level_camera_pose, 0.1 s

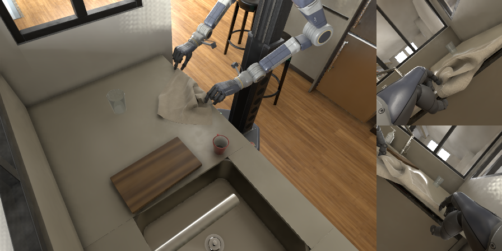R -32 844 1027, -38 82 -42, -55 -57 -61, 27, tips 15 17 124, 16 76 126, 6 43 74, -10 40 66, -22 39 60. L 121 839 784, -51 82 -26, 73 57 36, 27, tips 15 -18 125, 15 -76 125, 6 -43 75, -10 -40 66, -22 -39 59. Camera 1795, 1 79 61, 100 -2 0
R492711507462582458445443439027t500500500i500500500m500500500r500500500l500500500 L530710446449582474573557536027t500500500i500500500m500500500r500500500l500500500

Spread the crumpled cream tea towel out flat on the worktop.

R492711507462582458445443439026i500498499 L530709445449582474573557537018t500495500i500504500m500500499r500500499l501500500
